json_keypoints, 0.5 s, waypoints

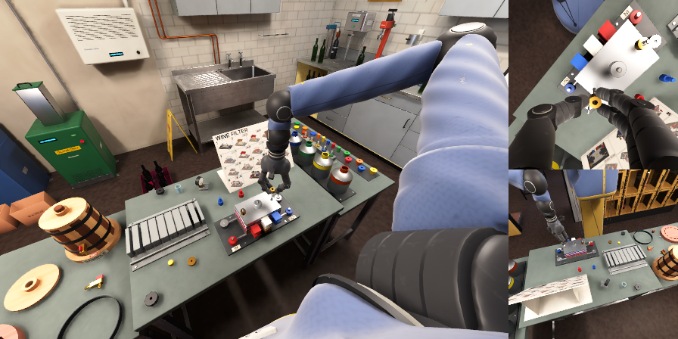R 546 -376 190, 0 0 -100, 76 65 0, 10, tips 0 -17 176, 15 14 178, -15 17 178. Base. Camera 128 -50 775, 65 -36 -67, -49 -87 0
{"arm": {"points": [546.1, -375.8, 309.8, 534.5, -386.0, 189.8, 557.6, -366.4, 189.8], "thumb": [0.0, -17.4, 176.1], "index": [15.2, 13.7, 178.0], "middle": [-15.2, 17.1, 177.6]}, "base": [0.0, 0.0, 0.000]}

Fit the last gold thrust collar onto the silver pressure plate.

{"arm": {"points": [545.0, -374.9, 298.2, 537.7, -380.8, 178.1, 552.9, -367.9, 178.2], "thumb": [0.0, -12.5, 173.9], "index": [15.2, 9.6, 176.7], "middle": [-15.2, 12.3, 175.9]}}
